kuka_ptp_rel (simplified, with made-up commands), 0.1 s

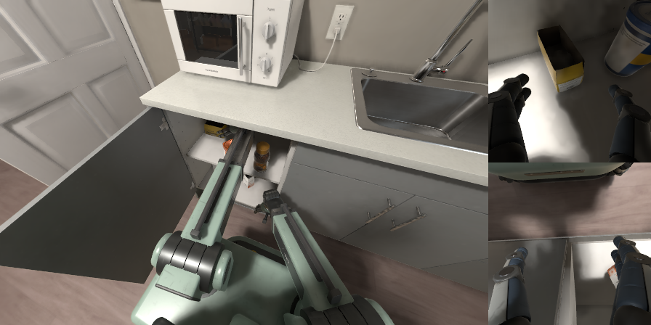R joints -33 67 6 -6 -63 -55, 403 35 370, 11 -4 -99, 0 100 -4, 126, tips 0 -75 146, 12 74 147, -12 74 147. L joints 7 87 180 -48 -64 162, 725 416 603, 33 72 -62, 91 -41 0, 122, tips 0 70 146, 12 -69 146, -12 -69 146. Torso joints 272. Camera 31 29 1237, 59 24 -77, 38 -93 0

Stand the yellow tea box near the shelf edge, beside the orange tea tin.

L: PTP_REL {A1 -0.34, A2 0.16, A3 9.5, A4 0.44, A5 -2.57, A6 1.50}
L: GRIP(99.6)
L: SET_thumb({thumb_x 0.0, thumb_y -6.0, thumb_z 0.0})
L: SET_index({index_x 0.0, index_y 6.0, index_z 0.0})
L: SET_middle({middle_x 0.0, middle_y 6.0, middle_z 0.0})
